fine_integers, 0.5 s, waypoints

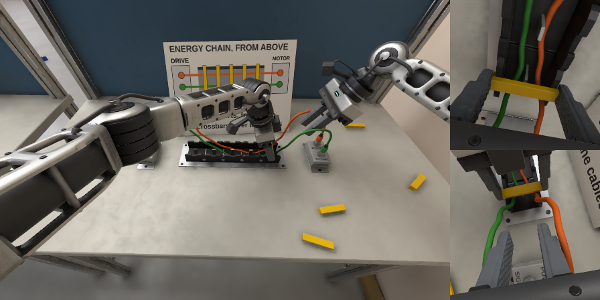R 500 -229 138, 1 50 -87, 100 -2 0, 28. L 502 -140 46, -1 -34 -94, 100 -3 0, 68. Base. Head 0 50. Camera 117 0 492, 64 0 -77, 0 -100 0
49999,-22908,13826,-19465,-19143,-5242,2840,50167,-14000,4592,20589,20065,-3618,6819,0,0,0,13,8717

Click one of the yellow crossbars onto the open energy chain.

49995,-22918,13827,-19466,-19145,-5249,2841,50183,-14140,3924,20589,20060,-3605,5820,-8,2,4,15,8716
